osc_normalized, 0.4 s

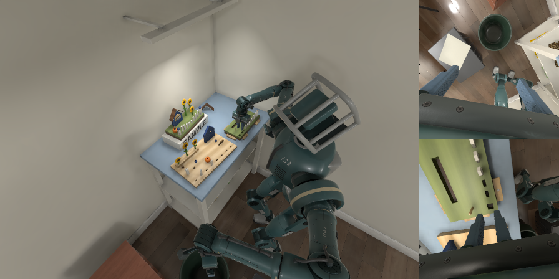R 209 -423 104, 1 1 -100, -74 68 0, 20. L 459 341 239, 0 0 -100, 0 -100 0, 110. Base. Camera 427 508 1060, 0 -66 -75, -100 7 -6

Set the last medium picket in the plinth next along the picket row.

[0.381, 0.397, 0.006, -0.008, 0.007, -0.037, 0.64, 0.000, 0.000, 0.000, 0.000, 0.000, 0.000, -1.00, 0.000, 0.000, 0.000]
